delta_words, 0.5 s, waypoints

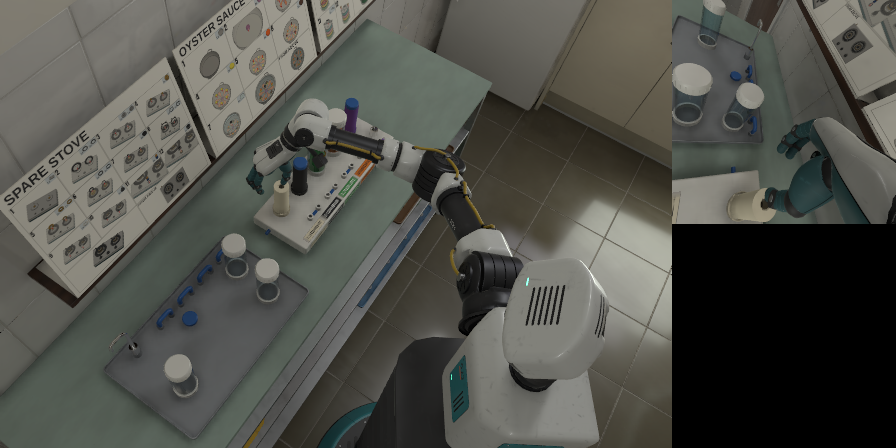R -64 1281 868, 0 100 0, -92 0 -39, 46, tips 15 16 125, 24 77 125, 7 77 125, -10 40 66, -22 39 60. Base. Camera 1485, 6 86 51, 100 -8 0

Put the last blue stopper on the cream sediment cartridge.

R left 114 down 6 near 168 ccw 11 open 1t499500500i500500500m500500500r500500500l500500500 B500500500
